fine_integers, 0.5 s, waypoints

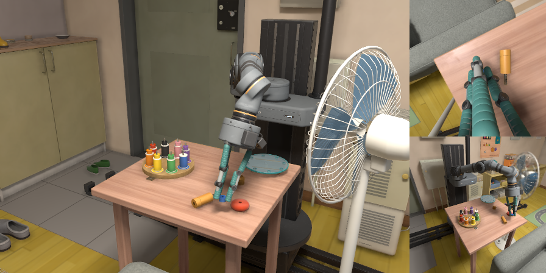R 775 118 60, 41 -9 -91, 26 -94 21, 24. Base. Camera 1534 492 550, -81 -46 -36, -49 87 0
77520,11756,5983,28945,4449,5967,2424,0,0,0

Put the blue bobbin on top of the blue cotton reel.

66923,-2926,10515,28926,5668,5939,2001,-1,4,0
